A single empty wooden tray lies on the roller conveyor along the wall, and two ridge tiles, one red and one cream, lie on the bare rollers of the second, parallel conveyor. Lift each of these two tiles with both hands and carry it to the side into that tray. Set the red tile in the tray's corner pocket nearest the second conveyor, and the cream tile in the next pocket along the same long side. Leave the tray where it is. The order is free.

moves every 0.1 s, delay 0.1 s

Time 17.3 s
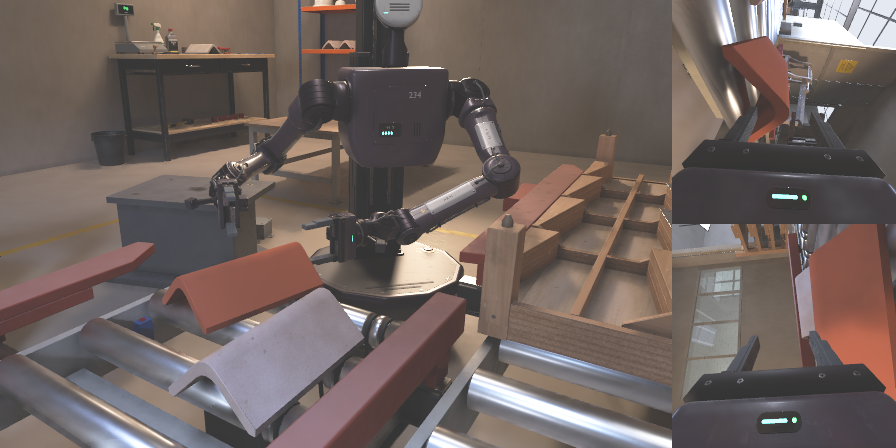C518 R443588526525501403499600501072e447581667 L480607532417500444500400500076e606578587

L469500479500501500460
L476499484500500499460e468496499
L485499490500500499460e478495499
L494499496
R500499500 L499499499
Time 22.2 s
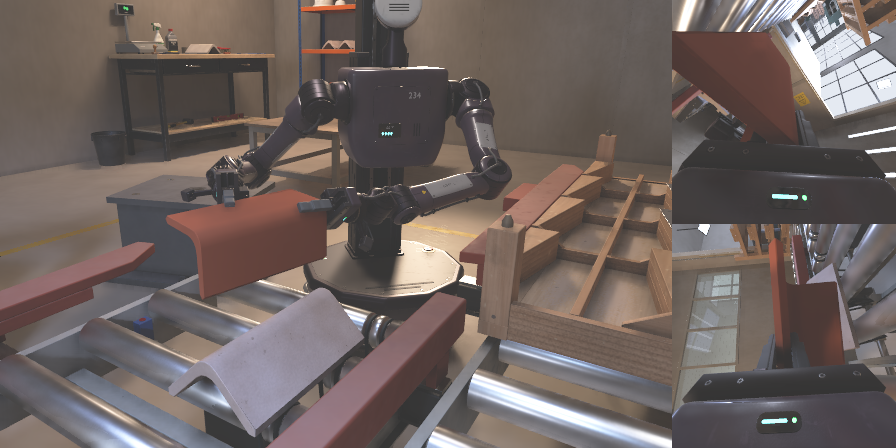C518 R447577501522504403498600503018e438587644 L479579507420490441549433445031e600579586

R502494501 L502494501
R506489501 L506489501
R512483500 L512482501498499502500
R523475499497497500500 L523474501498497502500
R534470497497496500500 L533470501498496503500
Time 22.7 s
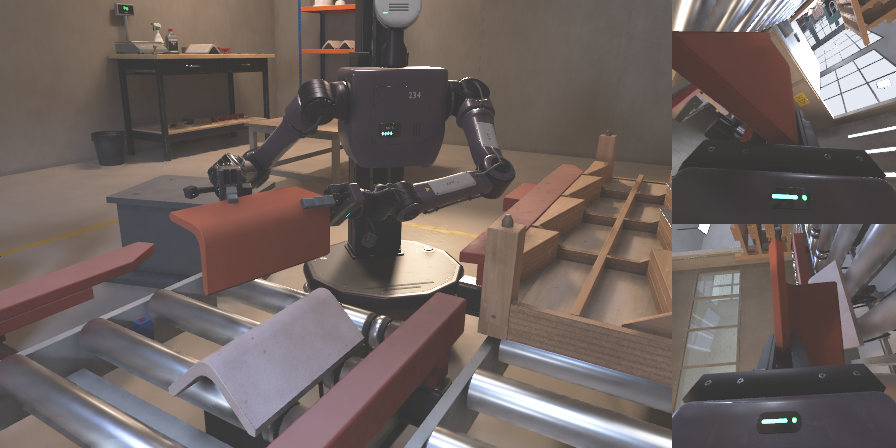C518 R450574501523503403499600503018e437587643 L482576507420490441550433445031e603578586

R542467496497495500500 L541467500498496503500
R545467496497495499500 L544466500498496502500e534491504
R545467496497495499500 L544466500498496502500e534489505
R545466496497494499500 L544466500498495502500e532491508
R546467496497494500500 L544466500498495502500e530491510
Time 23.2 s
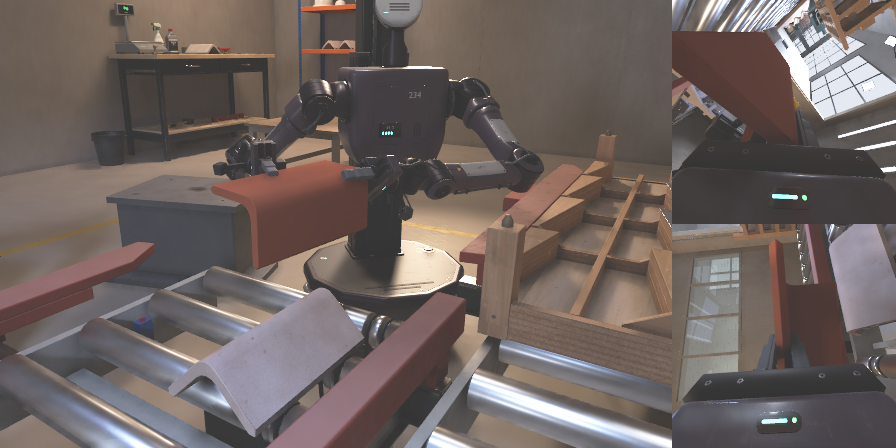C518 R473559497530503405499600503018e434586631 L503561506426490434554432450031e622574588

R547467496497494500500 L545467500498496502500e530489511
R547468496497494499500 L545468500498496502500e529489512
R547469496497494499500 L545468500498496502500e528488513
R548470496497493499500 L546469499498496502500e528487515
R549472495497493499500 L547471499498496502500e527487517
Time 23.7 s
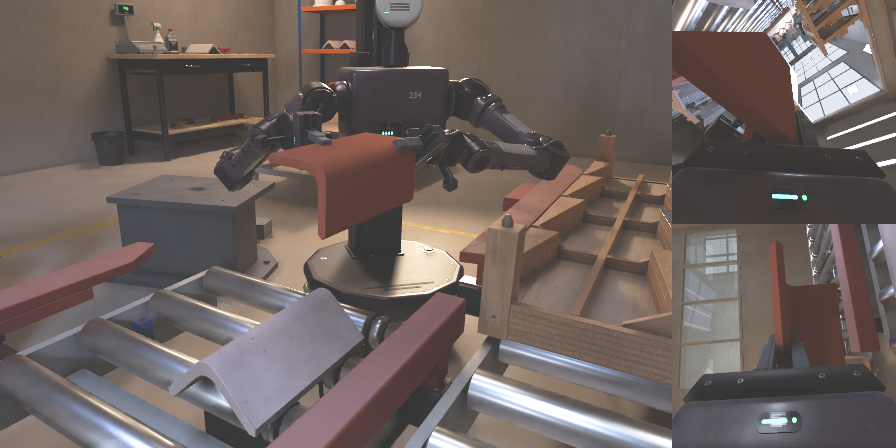C518 R498543493538503408499600502018e430580609 L528545504432490427558432455031e640567594

R550474495498493499500 L548473499498496502500e525488518
R550476494498494499500 L548475499498496502500e524488520
R551479494498494498500 L550477498498496501500
R552481494498494498500 L550480498498496502500
R553484494498494498500 L551483498497496502500
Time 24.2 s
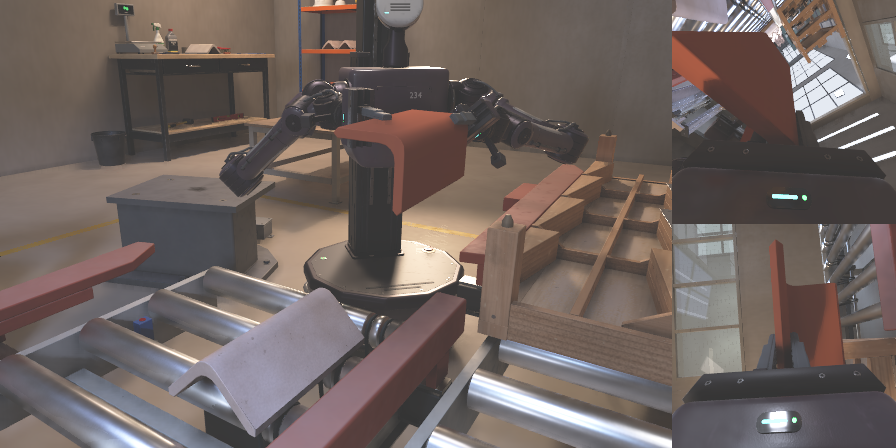C518 R526532488547503412499600502018e441577584 L555534502439490422562432460031e655558604

R554488493498494498500 L551486497497496502500
R554492493499494498500 L551490496498496502500
R554495493499494498500 L551492496498496502500e513491522
R554497493499494497500 L551494496498496502500
R553500492500494497500 L551496496498496501500
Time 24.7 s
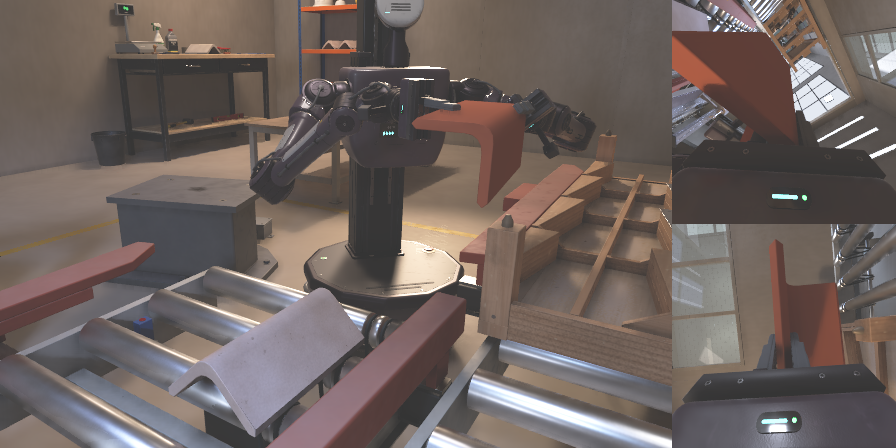C518 R555528482554502416499600502018e463577567 L583529499445491417564432465031e665552617

R553503492500494497500 L550499496498496501500
R552507492500495497500 L549503496498496501500
R549514493501495496500 L546509496499496501500
R546520493501494496500 L543514497499496501500
R542527494502494496500 L539521498500496501500
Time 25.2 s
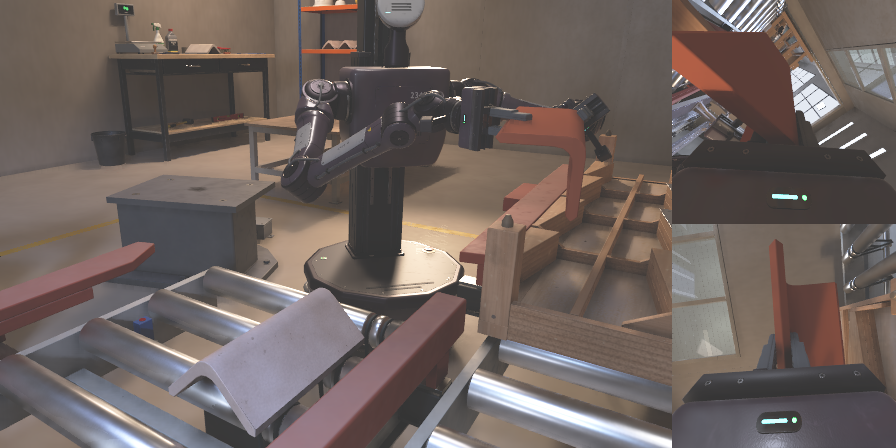C518 R585533476561503421502600505018e483574560 L611533495452494413565431469031e669549627

R537534496503494496500 L534527499501496501500
R531540497503494496500 L527533500501496501500
R525543498503495496500 L522536500501496501500e500504504
R518543499503495496500 L515536501501497501500e499504501
R513538501503496496500 L510531502501497500500e498508500
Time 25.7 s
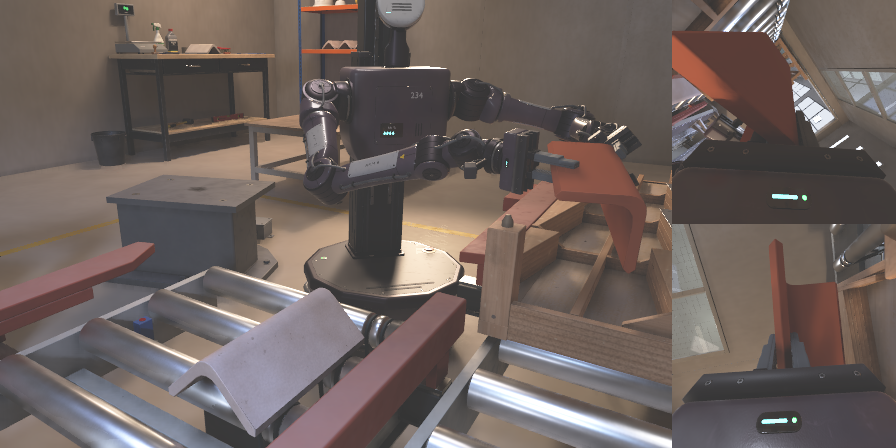C518 R605554472568505427504599511018e495576562 L629552493460501409566431470031e670550632

R507528502502497497500 L505522503500498501500e498508499
R504518502501498497500 L503513502499499501500e498507498
R501507502 L501502502e498506497
L500496502e499503499
Le499503498
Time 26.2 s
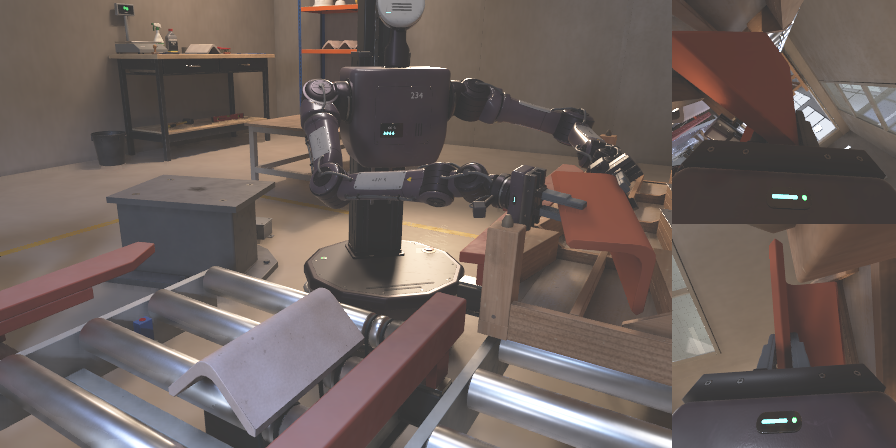C518 R609569471571507430505599516018e498578564 L633566493463506407566431470031e670552633

hold
L499494501
R499498502 L499495501
R498501502 L498497502
R498506503500500497500 L498502502498500501500
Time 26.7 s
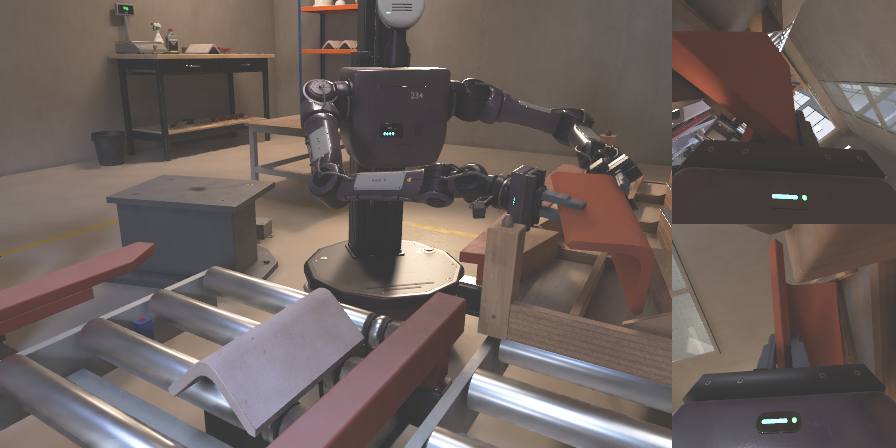C518 R609569472571507430505599516018e498579564 L633566493463506407566431470031e670552633

R497510503501500496500 L497505502499501501500
R497512503 L497507501498501501500
R497510502 L497506501
R498506502 L498503501
R499505502500500498538 L499500502
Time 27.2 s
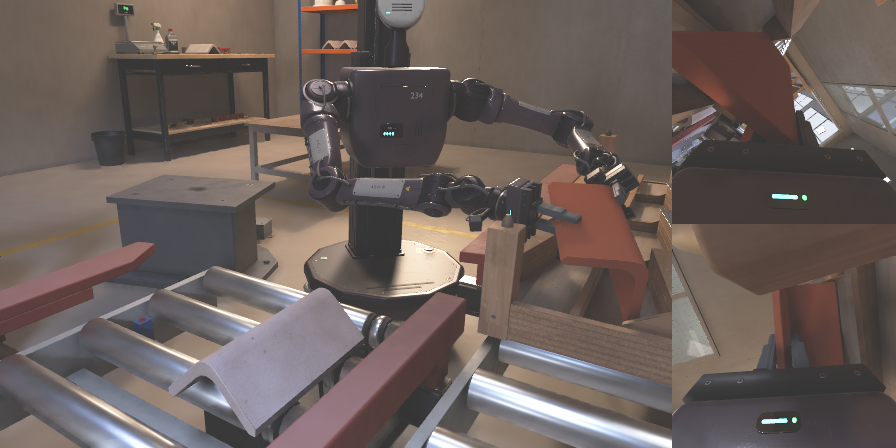C518 R608576472570508429507598518018e497581566 L632572493462508408565431468031e669554633

R500501502 L500496502
R500499502499500499500 L500495502497500502500
hold
R499502502500500500500
R495500505
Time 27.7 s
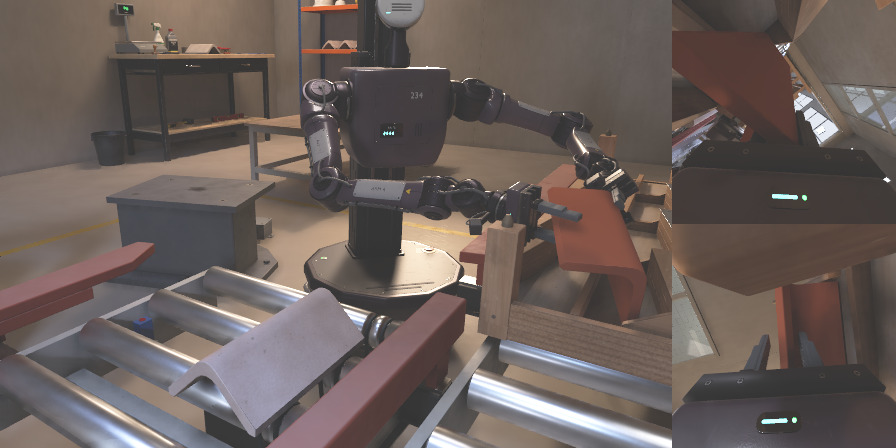C518 R608577472570507429507598517048e498582567 L632574494462508408565431468031e669554633

R491499510 L499493501498501501500
R484498515 L500493501498502500500
R477496522 L501493501497503499500
R471494527500500500500 L504493500497506497500
R469493530 L505492499497509495500
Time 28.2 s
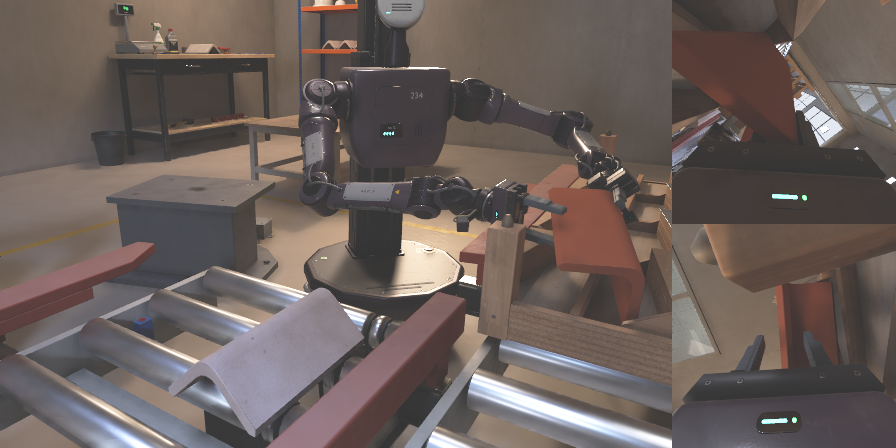C518 R602577479570508429507598517056e489586570 L633574493459508409562429466031e669554632

R471493528 L506493499496511494500
R475493524 L506495499495511493500
R482495517 L504495500494511492500
R489496511 L502496501494510491500
R495498505 L499496502493508490500
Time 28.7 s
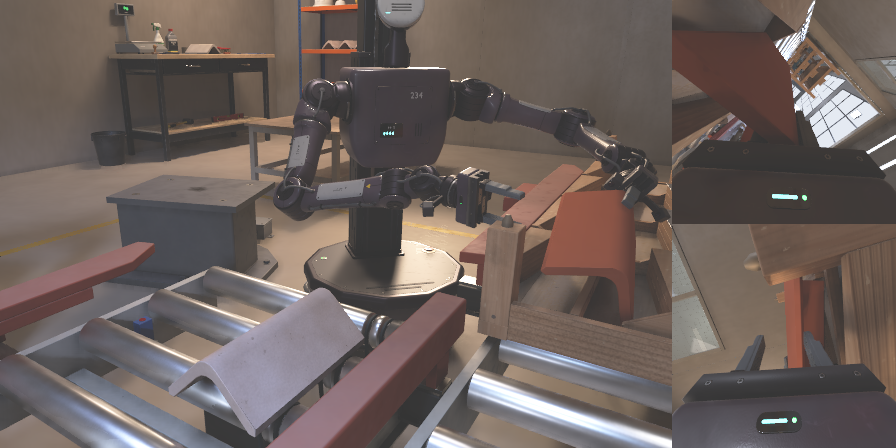C518 R588574493570508429507598518056e473591576 L636574493442513420540418458031e668551627

R498498502 L497497504492507490500
L495499506492506490500
L493500506491506489500
L492502507491505489500
L492502508491505489500
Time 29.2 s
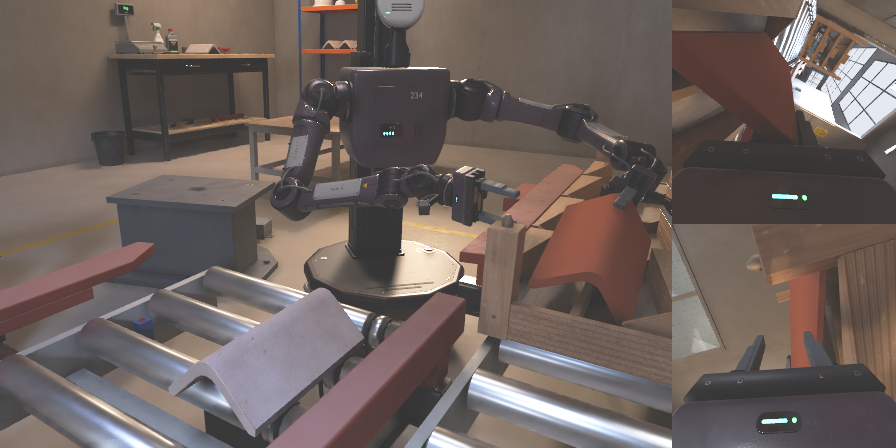C518 R587574494570508429507598517056e472591577 L634577495434520428511407464031e668548624

L493502508491504490500
L493502507492503492500
L495500505494502495500
L497497503495502498500
L498496502
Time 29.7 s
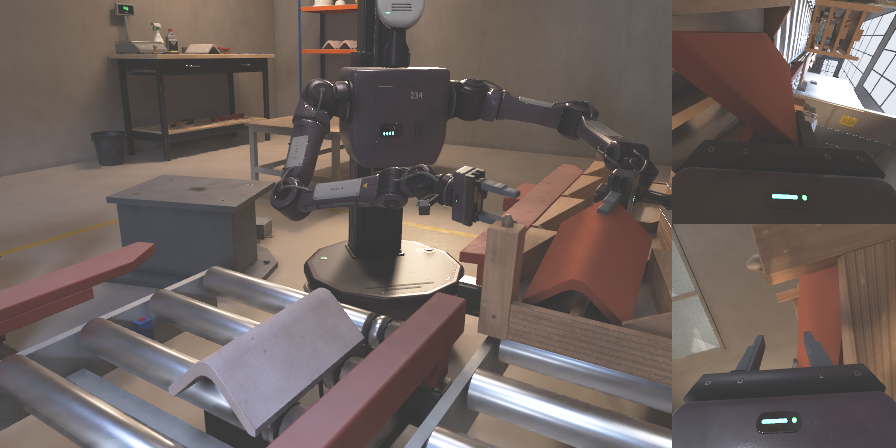C518 R587574494570508429507598517056e472591577 L631581499434525430488404476031e669546626

hold
L499494501
hold
hold
hold
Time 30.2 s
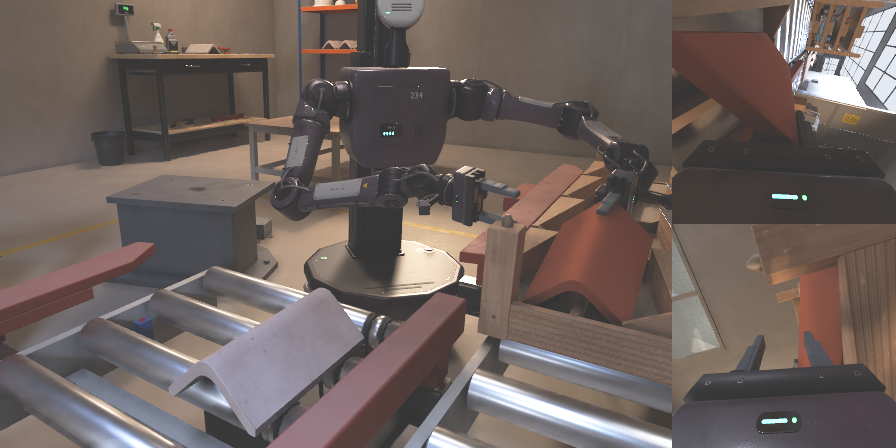C518 R587574494570508429507598518056e472591577 L631581499433525430487403477031e669546626

R498499501 L498493501
R497498501 L497492501
R497498501 L497492501
hold
L498493501
hold
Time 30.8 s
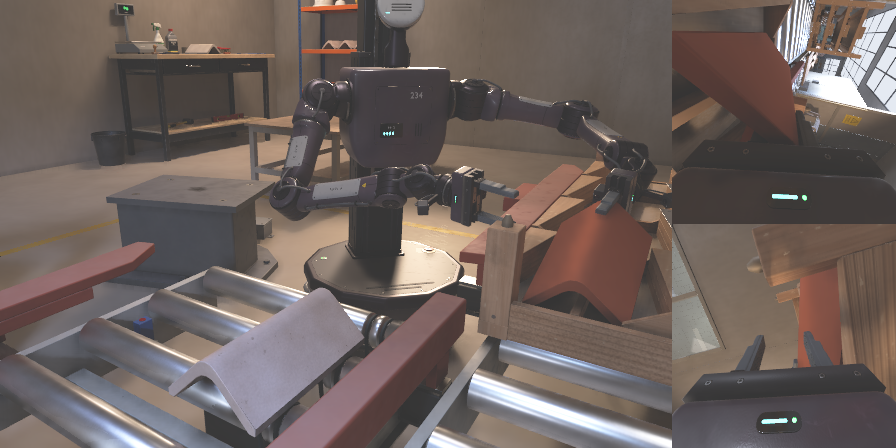C518 R587574494570508429507598518056e472591577 L631581499434526430487404477031e669546626

hold
L497494500
L496495498
L497498498495500505500
L498503500493500506500
L500504502493501506500
L501503504493501506500
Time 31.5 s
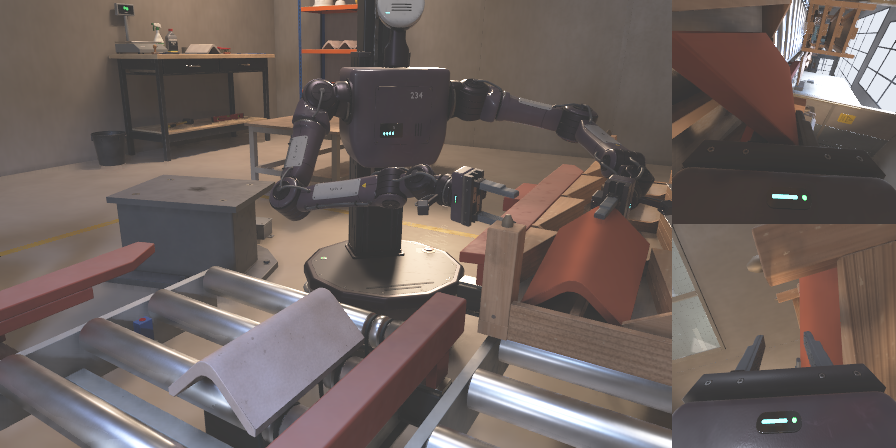C518 R587574494570508429507598518056e472591577 L630584499433521428490402481031e669548626

L501504504493501506500
L501504504493501505500
L500502503494500505500
L499502503497500502540
L499499501498500501540
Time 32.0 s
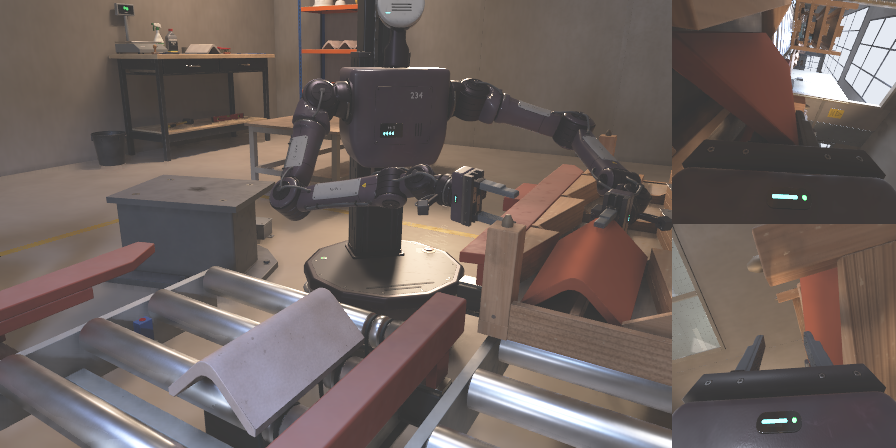C518 R587574494570508429507598518056e472591577 L632589501432511427496401489031e668553627

L499498501499500501540
L499497501499500501540
L499497501499500501540
L499500501500500500540
L499499500501501500538
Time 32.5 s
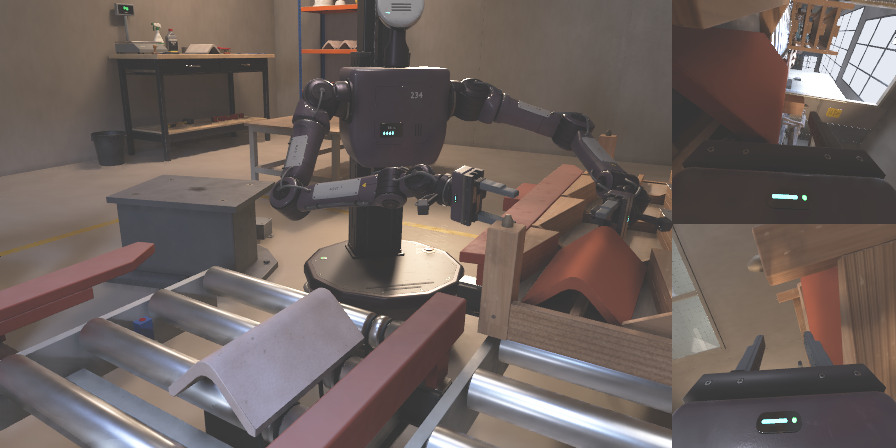C518 R587574494570508429507598517056e472591577 L632589501432509427497400491072e668554627

hold
L498498500500500499500
hold
hold
hold
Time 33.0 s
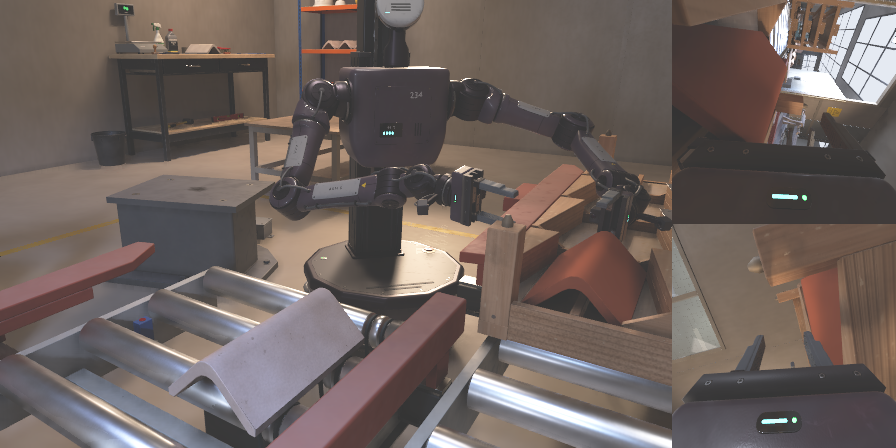C518 R586574494570508429507598517056e472591577 L631588500432509427497400491110e668554627

hold
L500500501
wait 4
L500501501
hold
L499500500
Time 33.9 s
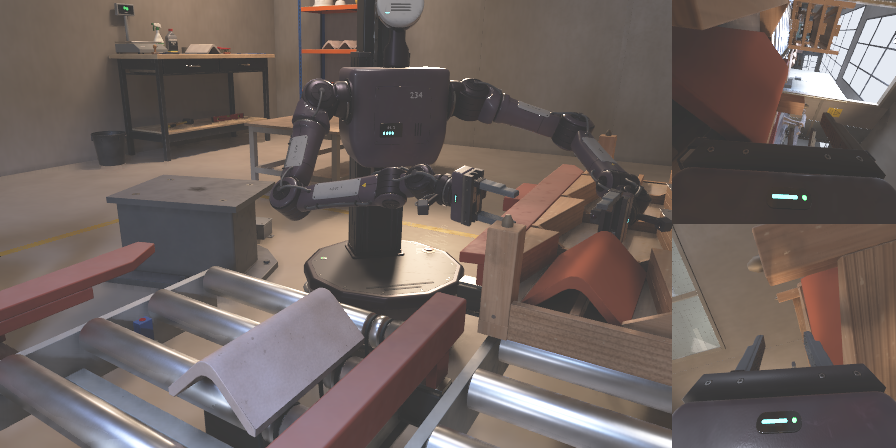C518 R587574494570508429507598517056e472591577 L632589501432510427496401490110e668554627

hold
hold
R493500499500502500516 L502499506502500498500
R485501497499504501500 L506500513504500496500
R474503494499507501500 L512499523507500494500
